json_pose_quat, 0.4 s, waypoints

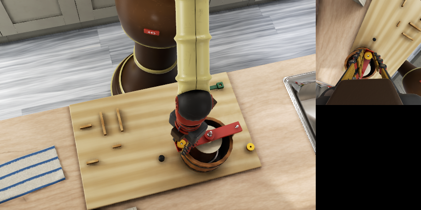R 680 182 1121, 0 0 -100, -57 -82 0, 33. Base. Camera 1034 135 2141, -41 -4 -91, -18 98 4
{"arm": {"position": [0.680, 0.182, 1.121], "rotation": [0.001, -0.954, 0.300, -0.002], "gripper": 0.033}, "base": [0.000, 0.000, 0.000]}

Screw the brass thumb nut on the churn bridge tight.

{"arm": {"position": [0.681, 0.182, 1.120], "rotation": [0.002, -0.988, -0.154, 0.000]}, "base": [0.001, -0.001, 0.000]}
